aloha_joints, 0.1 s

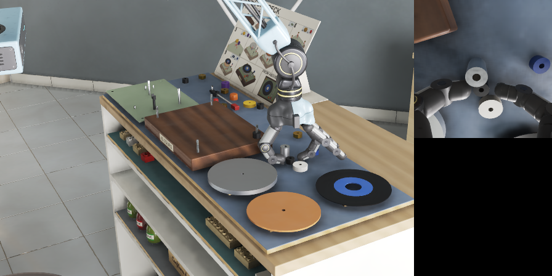R joints 21 66 5 79 -7 34 -8, 810 -241 18, 4 -1 -100, 100 -9 4, 31, tips 0 -28 158, 30 124 157, 0 26 160, -30 125 157. Torso joints 675. Base. Camera 291 -1661 795, 19 89 -42, 97 -22 -4
[0.364, 1.143, 0.082, 1.374, -0.122, 0.592, -0.145, 0.20, 0.000, -0.028, 0.158, 0.030, 0.124, 0.157, 0.000, 0.026, 0.160, -0.030, 0.125, 0.157, 0.675, 0.000, 0.000, 0.000]

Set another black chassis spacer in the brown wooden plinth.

[0.365, 1.148, 0.082, 1.373, -0.122, 0.587, -0.146, 0.14, 0.000, -0.024, 0.158, 0.030, 0.124, 0.158, 0.000, 0.021, 0.160, -0.030, 0.125, 0.157, 0.675, 0.000, 0.000, 0.000]
